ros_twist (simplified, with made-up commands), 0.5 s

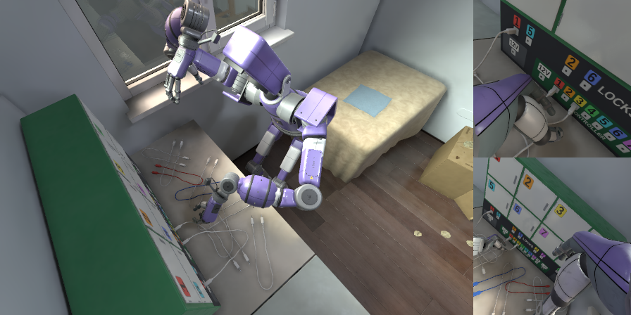R 391 -154 489, 0 0 -100, 100 0 0, 96, tips 15 -12 123, 21 106 124, 4 106 125, -13 107 122. L 642 19 95, 38 -67 -63, -74 -63 23, 12, tips 15 -28 124, 15 -66 125, 6 -43 74, -10 -40 66. Base. Camera 717 407 1006, -36 -41 -84, -66 75 -7

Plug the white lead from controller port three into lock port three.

right_twist: {linear: {x: 0.000, y: 0.000, z: 0.000}, angular: {x: 0.00, y: 0.00, z: 0.00}}
right_gripper: {position: 0.096}
right_thumb: {thumb_x: 0.000, thumb_y: 0.000, thumb_z: 0.000}
right_index: {index_x: 0.000, index_y: 0.000, index_z: 0.000}
right_middle: {middle_x: 0.000, middle_y: 0.000, middle_z: 0.000}
right_ring: {ring_x: 0.000, ring_y: 0.000, ring_z: 0.000}
left_twist: {linear: {x: -0.061, y: 0.027, z: 0.006}, angular: {x: 0.06, y: -0.09, z: -0.67}}
left_gripper: {position: 0.012}
left_thumb: {thumb_x: 0.000, thumb_y: 0.000, thumb_z: 0.000}
left_index: {index_x: 0.000, index_y: 0.000, index_z: 0.000}
left_middle: {middle_x: 0.000, middle_y: 0.000, middle_z: 0.000}
left_ring: {ring_x: 0.000, ring_y: 0.000, ring_z: 0.000}
cmd_vel: {linear: {x: 0.000, y: 0.000}, angular: {z: 0.000}}
